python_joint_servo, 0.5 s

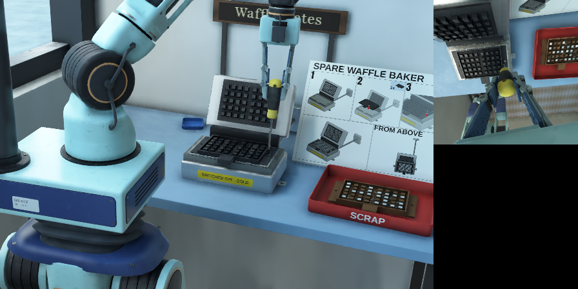R joints 47 42 33 80 -25 71 -14, 520 -250 254, -9 0 -100, 8 -100 -1, 31. Torso joints 426. Base. Camera -936 -456 713, 90 22 -39, 25 -97 4
arm.servo_j([0.815, 0.731, 0.580, 1.392, -0.431, 1.232, -0.250])
arm.gripper.move(0.031)
torso.move(0.426)
base.move(0.000, 0.000, 0.000)

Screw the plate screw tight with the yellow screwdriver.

arm.servo_j([0.724, 0.685, 0.348, 1.405, -0.182, 1.158, 0.734])
arm.gripper.move(0.021)
torso.move(0.425)
